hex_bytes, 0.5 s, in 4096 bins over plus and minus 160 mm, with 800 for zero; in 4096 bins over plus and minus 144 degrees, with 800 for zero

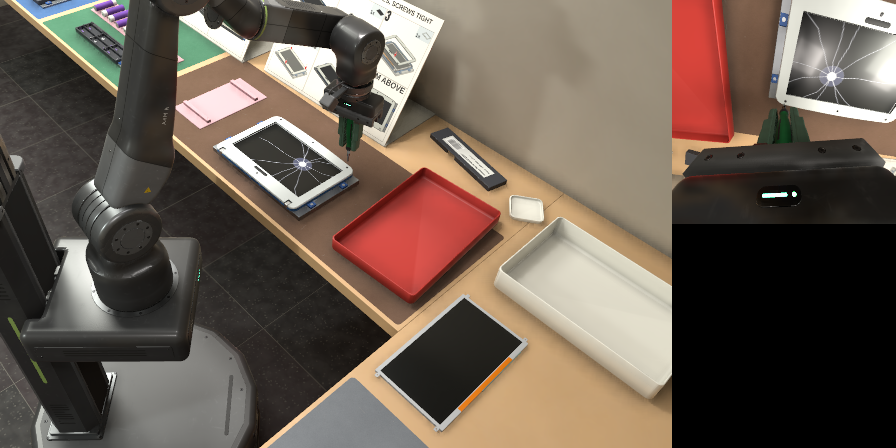R 71 800 1002, -1 100 -1, -86 0 50, 17. Base. Camera 900, 4 72 69, 100 -5 0

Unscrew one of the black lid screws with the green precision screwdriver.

7D181E86A7FF803859EE3800800800
